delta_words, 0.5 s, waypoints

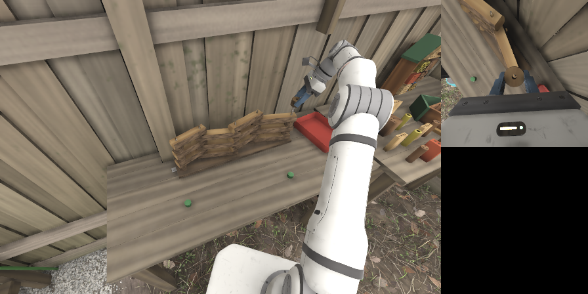R 335 471 695, -42 91 6, 15 0 99, 38. Base. Head 16 48. Camera 713, 0 74 67, 100 0 0

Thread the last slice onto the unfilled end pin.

R down 10 away 1 close 11 B500500500 E499500
